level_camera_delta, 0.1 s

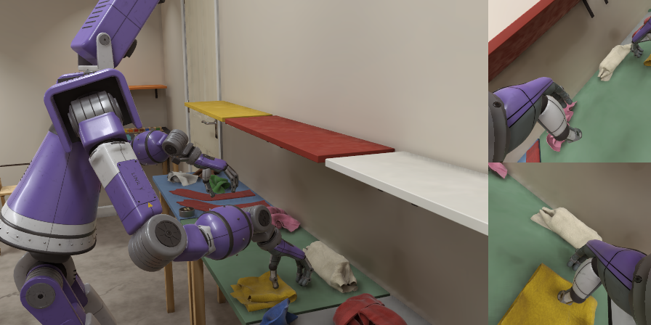R 105 588 1172, -1 100 1, 92 0 39, 54, tips 15 12 124, 21 82 126, 4 82 126, -13 83 121. L -80 433 1521, 25 97 8, -97 24 3, 55, tips 15 -12 124, 21 -82 125, 4 -82 125, -13 -82 121. Base. Camera 605, 0 22 98, 100 2 0

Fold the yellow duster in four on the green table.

R500498500500500500498t501502500i500500500m500500500r500500500 L500500500500500500501t500500500i500500500m500500500 B500500500
